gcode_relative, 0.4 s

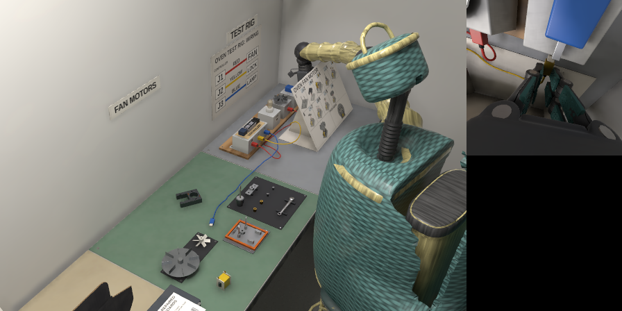R 835 -736 71, -21 -1 -98, 23 -97 -4, 15. Base. Camera -414 1018 1276, 57 -57 -59, -70 -71 1

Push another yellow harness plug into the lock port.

G91 G1 X9.3 Y2.7 Z0.1 A0.0 B0.0 C0.0 S0.0
